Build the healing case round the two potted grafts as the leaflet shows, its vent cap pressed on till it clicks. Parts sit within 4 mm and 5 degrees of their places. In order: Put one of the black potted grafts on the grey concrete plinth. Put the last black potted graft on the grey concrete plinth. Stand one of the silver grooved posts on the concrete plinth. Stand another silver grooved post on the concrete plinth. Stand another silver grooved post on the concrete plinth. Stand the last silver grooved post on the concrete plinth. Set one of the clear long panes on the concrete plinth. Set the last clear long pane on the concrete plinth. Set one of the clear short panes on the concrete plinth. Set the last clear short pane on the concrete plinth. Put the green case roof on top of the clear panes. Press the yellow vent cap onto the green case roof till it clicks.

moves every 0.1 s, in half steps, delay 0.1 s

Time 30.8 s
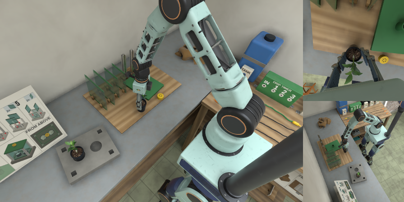C551 R497699406500600500528500596054e522551374

R498458498
R493446493
R484446481
R463462455500498498500
R443480433500496498500
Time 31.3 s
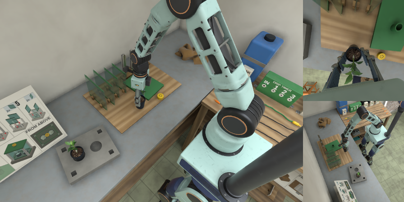C551 R493687401500600500527500596054e525543365

R434490424500496500500
R434490424500496500500
R434490422498496500500
R432490422498496500500
R434490424500496502500
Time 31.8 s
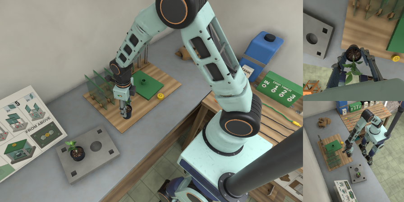C551 R473684378501600500524500597054e518543352

R436490424500496502500
R432490422500496500500
R432494424500496500500
R432496422498496502500e473516452
R434500422498496502500e471520455
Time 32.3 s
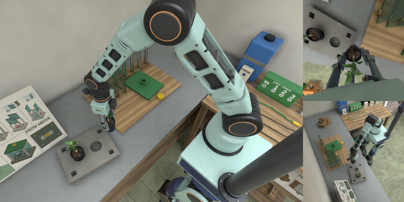C551 R457682359500600500520500598054e511546339

R436508426500496500500
R443516435500496500500
R461526456
R482532480
R495522494
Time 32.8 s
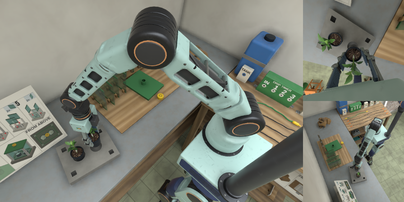C551 R445688344501600500518500598054e503554331

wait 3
R500500500
hold
hold
R500506500
R498512500
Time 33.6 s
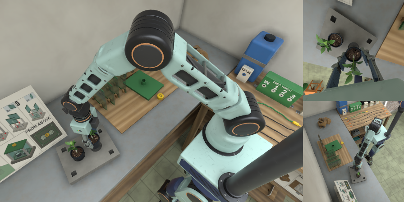C551 R445689344500600500518500598054e503554331

R498516500
R498514500
R500514500
R500514500
R500514500
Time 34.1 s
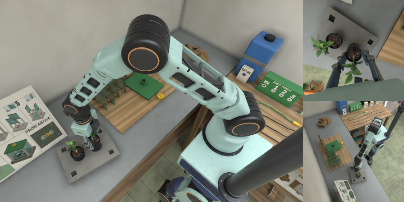C551 R445693344500600500518500598054e501557332

R500514500
R500516500
R500518500
R500518500
R500516500
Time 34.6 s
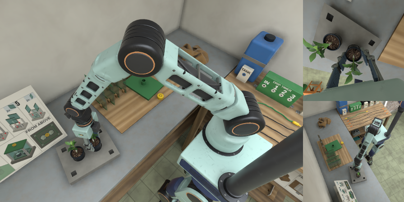C551 R444698344500600500518500598054e499560332

hold
R500502500
hold
hold
R500502500500500500520
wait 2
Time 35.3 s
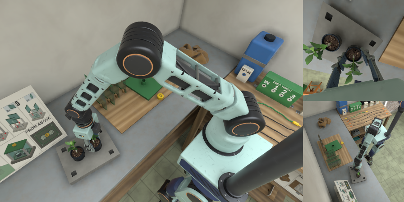C551 R444699344500600500518500598058e498561332

hold
hold
hold
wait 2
R500474500
R500446500
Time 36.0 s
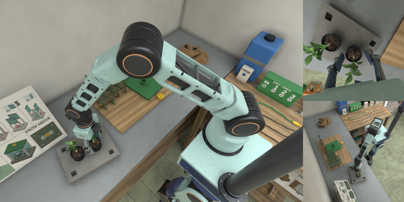C551 R444696344500600500518500598074e499560332

R500420500
R500406500
R498394500
R500396504500500498480
R507416525502502500500
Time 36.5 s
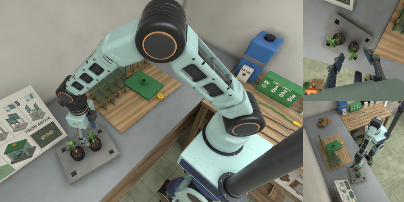C551 R445670345500600500518500598069e510546331

R509436553502506504469
R516464581503510506500
R520484597503514506500
R520494605505514508500
R521494606505514508500
